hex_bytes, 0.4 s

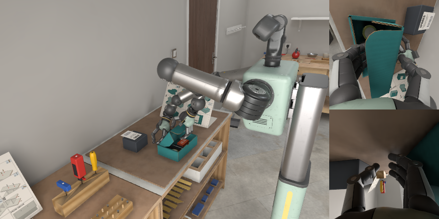R -76 793 1292, -40 71 -59, 82 -1 -57, 20, tips 0 -20 145, 23 18 147, 0 18 146, -23 18 147. L 60 667 1207, -43 85 30, -69 -52 51, 69, tips 0 44 145, 23 -43 146, 0 -43 146, -23 -43 146. Base. Camera 1654, -1 40 92, 100 3 0

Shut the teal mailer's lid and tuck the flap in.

800800800800800800D7680080080080080D8008008008008008008008037CB6219957FA803747800800800800800800800800800800800800800800800
